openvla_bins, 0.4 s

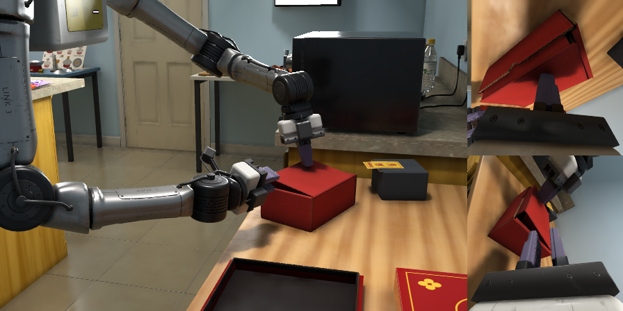R 71 51 1087, 67 -16 72, 30 -83 -47, 19. L 173 12 1224, 21 97 10, 97 -21 7, 0. Base. Camera 453, 0 -96 -27

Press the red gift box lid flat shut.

127 128 128 128 128 128 50 127 141 133 128 128 128 1 128 128 128
